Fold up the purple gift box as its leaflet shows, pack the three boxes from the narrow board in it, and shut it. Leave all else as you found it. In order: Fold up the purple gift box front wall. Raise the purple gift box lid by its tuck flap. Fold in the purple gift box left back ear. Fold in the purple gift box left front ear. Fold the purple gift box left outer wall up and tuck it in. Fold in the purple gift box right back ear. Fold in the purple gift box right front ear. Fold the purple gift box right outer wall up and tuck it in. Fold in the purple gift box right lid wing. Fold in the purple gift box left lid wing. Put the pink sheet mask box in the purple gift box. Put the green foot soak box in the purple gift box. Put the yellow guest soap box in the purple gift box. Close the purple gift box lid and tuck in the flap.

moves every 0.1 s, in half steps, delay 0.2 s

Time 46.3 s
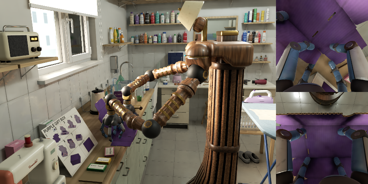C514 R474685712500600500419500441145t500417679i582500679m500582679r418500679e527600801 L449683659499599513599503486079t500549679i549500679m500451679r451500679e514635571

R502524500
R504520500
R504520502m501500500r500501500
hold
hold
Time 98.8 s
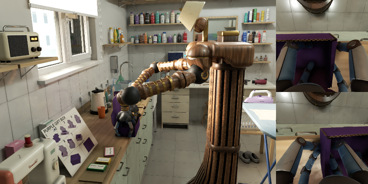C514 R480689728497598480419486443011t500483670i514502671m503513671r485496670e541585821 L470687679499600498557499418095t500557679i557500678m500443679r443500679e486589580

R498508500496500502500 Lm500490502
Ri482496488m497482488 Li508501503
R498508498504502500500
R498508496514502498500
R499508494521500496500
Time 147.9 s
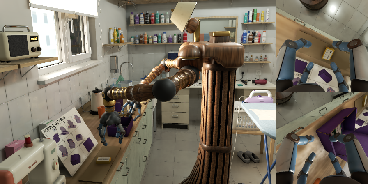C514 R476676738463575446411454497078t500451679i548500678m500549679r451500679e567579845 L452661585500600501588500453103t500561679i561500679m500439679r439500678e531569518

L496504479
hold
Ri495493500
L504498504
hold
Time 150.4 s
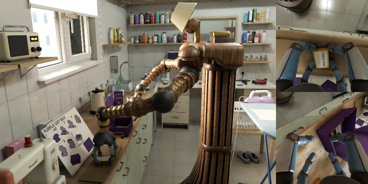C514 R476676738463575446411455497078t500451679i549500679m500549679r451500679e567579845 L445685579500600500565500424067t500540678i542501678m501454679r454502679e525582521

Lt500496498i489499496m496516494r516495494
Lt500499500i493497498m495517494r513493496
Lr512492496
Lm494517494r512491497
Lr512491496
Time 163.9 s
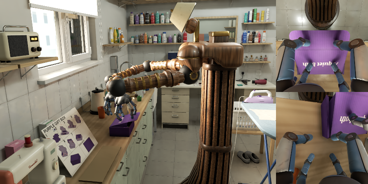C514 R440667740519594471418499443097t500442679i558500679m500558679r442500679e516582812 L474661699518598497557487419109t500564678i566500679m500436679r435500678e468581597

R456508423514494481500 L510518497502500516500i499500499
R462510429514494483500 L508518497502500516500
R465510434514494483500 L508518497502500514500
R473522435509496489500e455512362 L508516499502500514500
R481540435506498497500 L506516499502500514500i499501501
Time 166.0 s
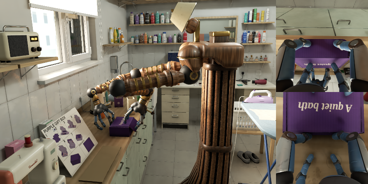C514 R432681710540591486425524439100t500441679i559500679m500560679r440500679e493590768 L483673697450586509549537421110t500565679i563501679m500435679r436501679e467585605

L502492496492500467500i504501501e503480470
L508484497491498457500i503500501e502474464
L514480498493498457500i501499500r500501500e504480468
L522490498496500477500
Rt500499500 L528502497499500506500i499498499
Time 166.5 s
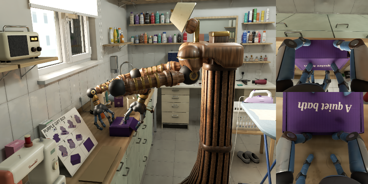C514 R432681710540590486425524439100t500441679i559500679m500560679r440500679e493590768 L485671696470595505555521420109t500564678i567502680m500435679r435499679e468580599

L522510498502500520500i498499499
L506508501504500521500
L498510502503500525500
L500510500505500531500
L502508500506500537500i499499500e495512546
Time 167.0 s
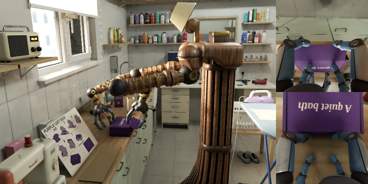C514 R433681710540590486425524439100t500441679i559500679m500560679r440500679e493590768 L488672696463593506554526420110t500565678i565501679m500435679r435500679e467583604

L500506500505500543500t500500501
Rt500499501 L498502502505500543500
L494498503506500539500
L490492503505500531500t500498500i498497500
Ri502498500 L488488503504500523500e501498530
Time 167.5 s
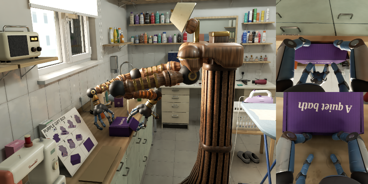C514 R432681710540590486425524439099t500441679i559501679m500560679r440500679e493590768 L487673696434574511540548422112t500567679i566502679m500435679r435500679e467588618

Rt500497500 L484484502502500514500t500497499i497497500m500503500r503500500
L482480502501498508500t500494499i492498499m500508499r508500499
Ri503498500 L479476504500498500500t500492499i489499499m500511499r511500499
L479476504499500494500t500494499i492499499m500506499r505500499
Ri503498500 L478476502497500490500t500496500i493499500m500504500r504500500
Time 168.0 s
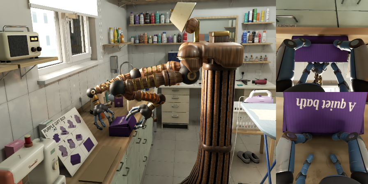C514 R432681710541590486425524438100t500441679i559501679m500560679r440500679e493590768 L483669697424564513533555423104t500563679i563501678m500440678r440500678e466586621

Ri503497501 L476476501498500486500t500497500e497458457
L472478503496498479500t500498500i495499500m500500501r501500500e497454451
Rt500497501i504497501 L470480503497498475500t500499500
L478486502498500482500
R506500501500498500500 Li496498500r499500501
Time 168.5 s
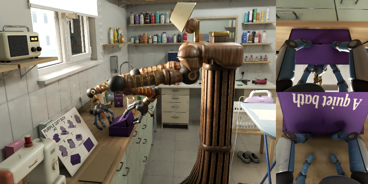C514 R432681710540590486425524439100t500441679i559501679m500560679r440500679e493590768 L477663698434574511541547422094t500558678i560502679m500445678r445500678e466576610

hold
Rt500497500i505496500
L496498502m500499500
Ri506495501 L488498501497500490500
L478500500495500473500
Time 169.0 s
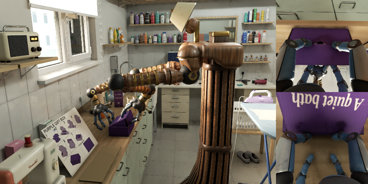C514 R432681710541590486425524439100t500440679i558501678m500560679r440500679e493590767 L475662698439578511543544421095t500559678i562503679m500444679r444500679e466574608

L470500501494500465500
L468500500494500465500t500499500i494496499e507482458
Ri507494501 L472502501495500469500e505486470
R508500499 L480504502499500476500
Ri507493500 L488506501498500482500r501501500
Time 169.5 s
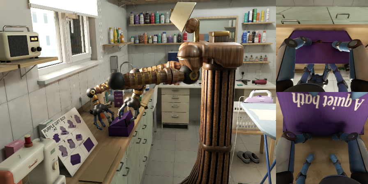C514 R432681710541590486425524439100t500440679i558502679m500560679r440500679e493590767 L470663698464593506552526419099t500561679i567506679m499442679r442499679e467570599

Rt500499500 L496504502498498486500
Rt500501500 L504504500500500486500i496498500
Rt500502500i507494501 L506506501500500484500i497498500
L510504499496500477500
L518498498495500469500
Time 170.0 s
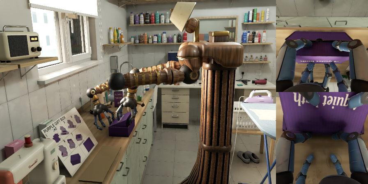C514 R432681710541590486425524439101t500439679i560500679m500560679r440500679e493590767 L470665698477597504555516418099t500560679i561502679m499442679r442498679e467571596

L522498498496500467500e501508494
L522504498497500472500
Ri502499500 L520510498498500480500
L520514498499500488500t500505500i504499500m501495500r495502500
Ri499501500 L518518498t500504500i504500500m500495500
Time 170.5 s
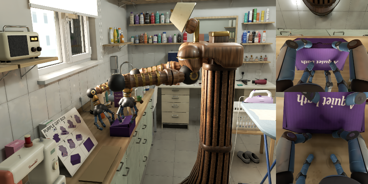C514 R432681710541590486425524438101t500440679i564495679m500560679r440500679e493590768 L475666697499600500557501418096t500558679i559500679m500442679r442499679e468574596

Ri498502500 L516522498500500500500t500505500i506500500m500493500r492501500
Ri496504500 L512518499i503500500m500494500r493501500
L506512501
L504512500m502495501
L504512500500500498500r496502501
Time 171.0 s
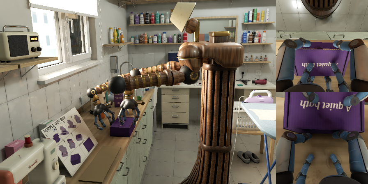C514 R433681710541590486425524438101t500440679i562499679m500560679r440500679e493590768 L478669697499600500557501418107t500564679i564500679m498437678r436499678e468576596

hold
Lm503494501
Lm504494502
L502510498m504493502
L502508498r496502502
R490492503500502500500 L502488496m504492502r495503502
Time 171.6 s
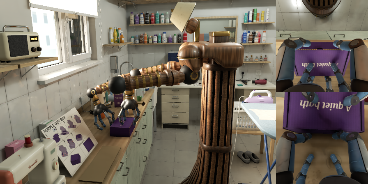C514 R433681710541590486425524438101t500440679i561500679m500560679r440500679e493591768 L478670697497600501557502418107t500564679i564500679m499437678r436499678e468577596

R475482505 L503462494m504492502e501482494
R475458503 L504442478m500499500r500501500e504466478
R488434501t500502500i497500500m500497500r503500500 L506432460m498504499r503498499
R505422509502502504500t500508500i492500500m500494500r508500500 L511432441m498505499
R520420518501502506500t500507500i494500500r506500500 L510432427
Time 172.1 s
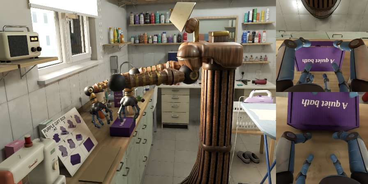C514 R427673711541590486425524439100t500440679i560500680m500560679r440500679e492586765 L478659692499600500557501418113t500564679i564500679m501432680r433501679e469570590

R535434532499502510500t500506499i494500499m500494499r506500499e517460578 L508440430r501500500e530456429
R546452541498502514500t500504500i494500500m500494500r505500500 L507448438r501500500
R553462548500502518500t500506499i490500498m500491498r510500498 L506454448498502498500
R560462555500502520500t500501500i498500500m500498500r502500500 L506472468
R570462562500502522500t500500501i500501500m500499500e568466614
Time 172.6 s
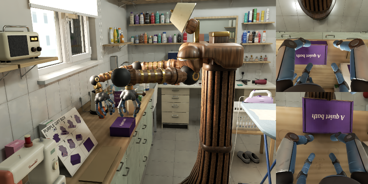C514 R436657719529595486421515441080t500451679i549500679m500550679r451500679e500575790 L480644674500600501557501418110t500564679i564500679m500435679r435500679e477560570

R575460569499502524500t500499501m500501501r498500501e578464613 L502498502
R579458571499502524500i501500500e590468611
R581458571499502524500e595472601
R577458567499502524500e600472592
R553472544498502516500e568484556
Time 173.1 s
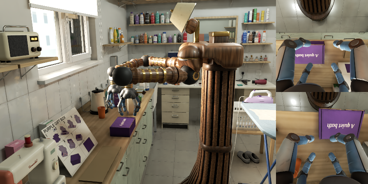C514 R455646737505599487418496442079t500451679i549500679m500549679r451500679e524565821 L480642673500600500557500418110t500564679i564500679m500435679r435500679e477558569

R522490517
hold
R498502496
hold
hold
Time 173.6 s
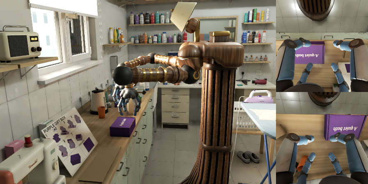C514 R462643743497599486418490443079t500451679i549500679m500549679r451500679e534562829 L479643673500600500557500418110t500564679i564500679m500435679r435500679e477559570

hold
R502496498 L506498501
hold
hold
L502498498
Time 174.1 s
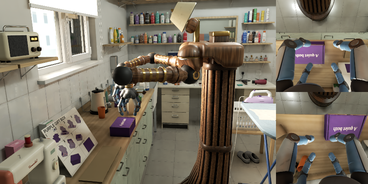C514 R462643742498599486418490443079t500451679i549500679m500549679r451500679e533562829 L480642673500600500557500418110t500564679i564500679m500435679r435500679e477559570

hold
hold
hold
hold
hold
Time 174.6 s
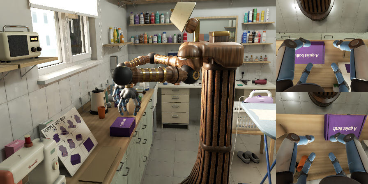C514 R462643742498599486418490443079t500451679i549500679m500549679r451500679e533562829 L480642673500600500557500418110t500564679i564500679m500435679r435500679e477558570

hold
hold
hold
hold
hold
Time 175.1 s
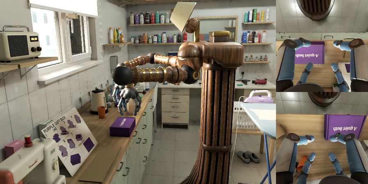C514 R462643742498599486418490443079t500451679i549500679m500549679r451500679e533562829 L480642673500600500557500418110t500564679i564500679m500435679r435500679e477558570

done
